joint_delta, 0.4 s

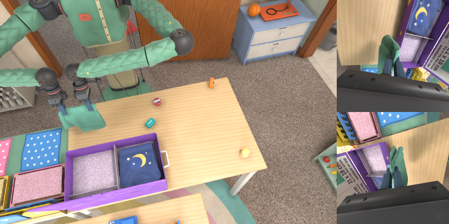R joints 73 56 -73 129 -115 91 160, 667 -214 1054, 33 0 -94, -94 0 -33, 8. L joints 94 23 -97 116 71 -85 6, 672 -84 1053, 34 0 -94, 94 0 34, 8. Torso joints 729. Base. Camera 1391 236 2048, -52 6 -85, 20 98 -5

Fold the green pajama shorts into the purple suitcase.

R506500499499499499500498 L504500502497501499497497 B500500500
